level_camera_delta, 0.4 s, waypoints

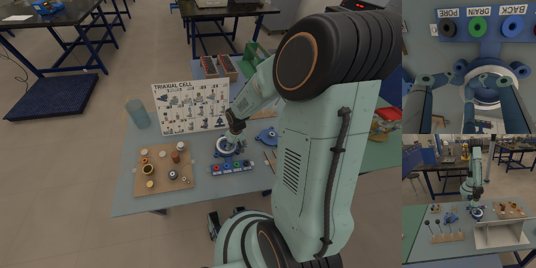R 181 640 361, 15 99 -2, -92 15 35, 7, tips 0 -18 132, 6 5 133, -6 5 132. Base. Camera 683, 0 82 57, 100 0 0

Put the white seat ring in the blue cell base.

R500509500500500500493t500503499i496496496m503498498
